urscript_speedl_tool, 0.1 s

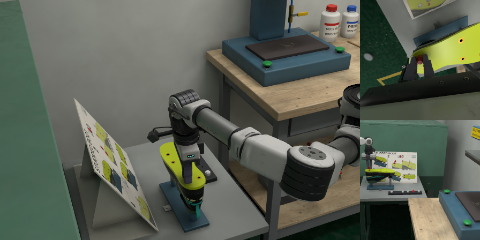R -6 755 965, 0 100 0, -20 0 98, 15. Base. Camera 1717, -2 51 86, 100 3 0

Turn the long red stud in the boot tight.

speedl(in_tool([0.000, 0.000, 0.000, 0.00, 0.00, 2.23]), a=5)
rq_move(254)
set_base([0.000, 0.000, 0.00])
